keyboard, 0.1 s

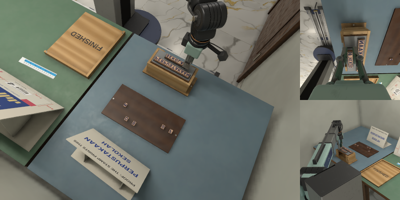R 190 623 408, 0 100 0, -50 0 -87, 15. Camera 743, 7 92 37, 100 -7 0

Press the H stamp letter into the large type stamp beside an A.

> f1 x15
